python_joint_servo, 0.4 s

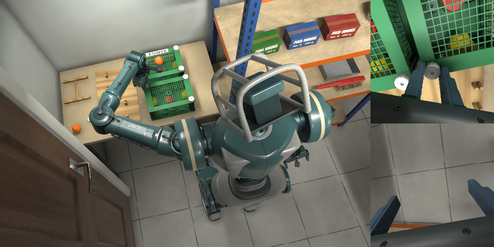R joints 22 34 -124 57 -131 32 -110, 56 -376 435, -29 -25 -92, -7 97 -24, 110. L joints 90 61 -98 97 89 -82 99, 470 333 916, 0 -1 -100, -89 45 0, 24. Torso joints 395. Base. Camera -309 253 2205, 39 -4 -92, -22 -97 -5
right.servo_j([0.392, 0.592, -2.164, 0.993, -2.287, 0.560, -1.912])
right.gripper.move(0.110)
left.servo_j([1.568, 1.067, -1.711, 1.685, 1.560, -1.424, 1.723])
left.gripper.move(0.024)
torso.move(0.395)
base.move(0.000, 0.000, 0.000)

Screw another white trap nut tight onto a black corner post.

right.servo_j([0.390, 0.590, -2.164, 0.989, -2.284, 0.558, -1.914])
left.servo_j([1.564, 1.063, -1.708, 1.680, 1.560, -1.430, 0.795])
left.gripper.move(0.021)
